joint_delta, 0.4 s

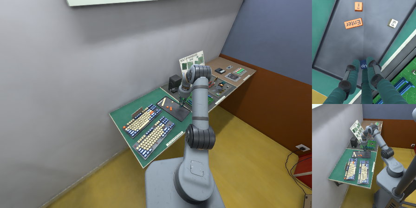R joints 24 -12 49 85 -14 53 44, 626 -152 64, 0 0 -100, 94 35 0, 18. Torso joints 853. Base. Camera 18 158 791, 66 -9 -74, -13 -99 0

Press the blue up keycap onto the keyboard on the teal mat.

R530425425643523419238496 B500500500
